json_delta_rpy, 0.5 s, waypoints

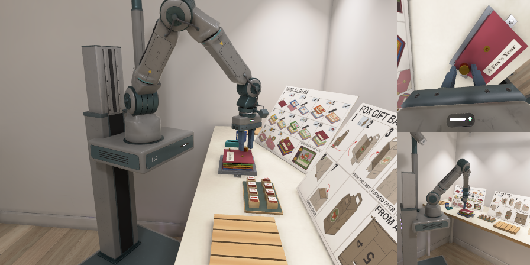R 451 137 61, -1 0 -100, -43 -90 0, 35. Base. Camera 791 -773 370, -50 83 -26, 86 52 0

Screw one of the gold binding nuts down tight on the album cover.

{"arm": {"position": {"x": -0.5, "y": -0.1, "z": -0.2}, "rotation": {"roll": 0.5, "pitch": -0.3, "yaw": 55.4}}, "base": {"forward": 0.1, "left": 0.0, "turn_left": 0.0}}
